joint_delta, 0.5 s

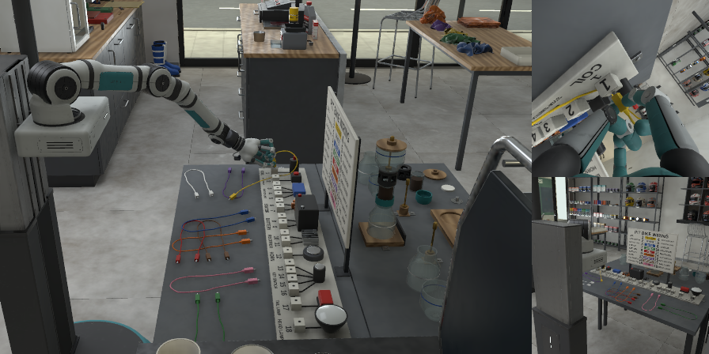R joints -45 94 44 79 -35 -49, 735 472 60, 85 4 -53, 53 -1 85, 38, tips 0 28 99, 12 0 141, 16 21 108, -16 21 108, -11 1 141. Torso joints 861. Base. Camera 561 -1636 1022, 6 90 -44, 100 -6 2

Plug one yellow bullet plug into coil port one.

R543459608176575710500t500500500i488498494m500500500r500500500l512497494 B500500500
